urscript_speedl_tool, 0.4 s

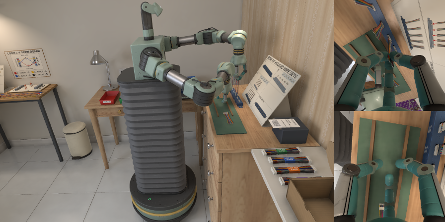R 291 585 1294, 2 89 45, 91 17 -38, 29, tips 0 -22 147, 19 11 147, -20 11 146. L 398 482 1345, 4 100 3, 100 -4 0, 0, tips 0 9 146, 5 -3 145, -6 -4 146. Base. Camera 1588, -4 45 89, 100 9 0

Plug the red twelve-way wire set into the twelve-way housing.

speedl(in_tool([0.000, 0.000, 0.000, 0.00, 0.00, 0.00]), a=5) # right
rq_move(203) # right
set_thumb([0.000, 0.000, 0.000]) # right
set_index([0.000, 0.000, 0.000]) # right
set_middle([0.000, 0.000, 0.000]) # right
speedl(in_tool([0.001, 0.000, 0.013, 0.00, 0.00, -0.01]), a=5) # left
rq_move(243) # left
set_thumb([0.000, 0.000, 0.000]) # left
set_index([0.000, 0.000, 0.000]) # left
set_middle([0.000, 0.000, 0.000]) # left
set_base([0.000, 0.000, 0.000])
